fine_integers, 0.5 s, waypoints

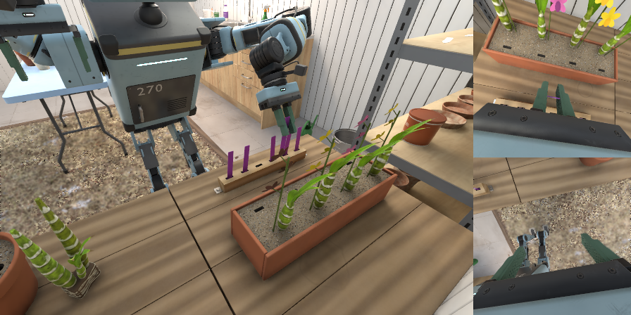R 325 -285 354, 0 0 -100, 0 -100 0, 110. L 608 184 190, 59 -2 -81, -2 -100 1, 17. Base. Camera 980 -227 501, -67 43 -60, 54 84 0
32496,-28472,35425,31413,3,5,11000,60786,18419,18977,29680,-244,9678,1707,0,0,0

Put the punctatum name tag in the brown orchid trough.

32504,-28470,35439,31413,3,11,11000,73961,33814,19551,29837,-339,9785,1408,-2,-1,0
